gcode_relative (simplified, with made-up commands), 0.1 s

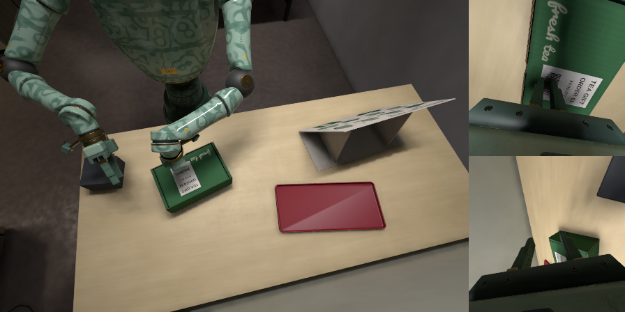R 560 -148 180, 71 30 -64, -59 -25 -77, 50. L 503 34 90, 0 1 -100, 92 40 1, 13. Base. Camera 787 195 853, -38 4 -92, 7 100 2

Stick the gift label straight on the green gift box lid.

T2 G91 G1 X0.0 Y0.0 Z0.0 A0.0 B0.0 C0.0 S13.0
